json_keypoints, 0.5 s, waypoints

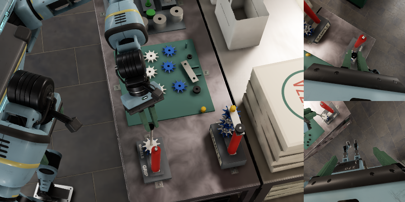R 336 -145 403, 0 0 -100, 0 -100 0, 110. L 534 54 178, 36 -40 -84, -74 -67 0, 17. Base. Camera 659 -548 1334, -10 51 -86, 98 21 0
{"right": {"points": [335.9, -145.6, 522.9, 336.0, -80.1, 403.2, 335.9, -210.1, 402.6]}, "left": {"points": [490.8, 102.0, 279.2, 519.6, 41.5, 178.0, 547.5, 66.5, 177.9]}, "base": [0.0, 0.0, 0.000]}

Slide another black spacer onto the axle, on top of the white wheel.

{"right": {"points": [335.8, -145.3, 523.2, 336.0, -79.8, 403.4, 335.9, -209.8, 402.9]}, "left": {"points": [490.7, 102.2, 209.6, 526.0, 47.4, 108.3, 540.9, 60.8, 108.2]}}
